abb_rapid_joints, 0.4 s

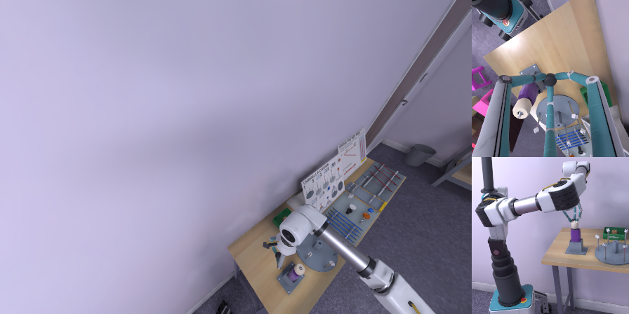R joints 114 27 -90 101 -77 94 -117, 481 1 155, 0 0 -100, 98 21 0, 21, tips 0 -17 198, 15 9 198, -15 9 199. Torso joints 221. Base. Camera 196 41 968, 61 40 -68, 55 -84 0
MoveAbsJ [113.7,26.9,-89.5,101.2,-76.6,94.3,-117.4], vmax, fine, tool0;
g_MoveTo 21.4;
Set_thumb [0.0,-16.8,198.3];
Set_index [14.6,9.0,198.3];
Set_middle [-15.0,8.7,198.8];
Set_torso [220.9];
Set_base [0.0,0.0,0.0];

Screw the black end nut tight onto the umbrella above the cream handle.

MoveAbsJ [118.9,33.6,-83.9,99.8,-70.7,103.7,-132.6], vmax, fine, tool0;
g_MoveTo 6.5;
Set_thumb [0.0,0.1,192.8];
Set_index [-8.0,-3.4,188.5];
Set_middle [7.4,-4.7,189.2];
Set_torso [221.8];
